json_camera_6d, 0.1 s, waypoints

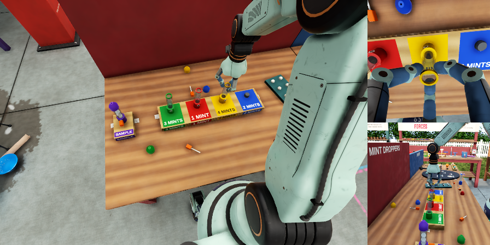R 187 -157 701, 1 48 88, 93 33 -19, 19, tips 0 -18 145, 17 7 145, -14 10 145. Base. Head -14 62. Camera 685, 0 -47 -88
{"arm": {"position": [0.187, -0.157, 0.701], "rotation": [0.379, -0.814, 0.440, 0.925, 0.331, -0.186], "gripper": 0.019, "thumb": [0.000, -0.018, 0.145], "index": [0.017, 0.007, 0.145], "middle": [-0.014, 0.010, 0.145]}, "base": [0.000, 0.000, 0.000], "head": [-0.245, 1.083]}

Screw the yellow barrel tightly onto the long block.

{"arm": {"position": [0.187, -0.159, 0.700], "rotation": [0.556, -0.735, 0.389, 0.831, 0.489, -0.265], "gripper": 0.005, "thumb": [0.000, 0.004, 0.134], "index": [-0.012, -0.006, 0.126], "middle": [0.011, -0.007, 0.127]}, "base": [0.000, -0.001, 0.001], "head": [-0.242, 1.083]}
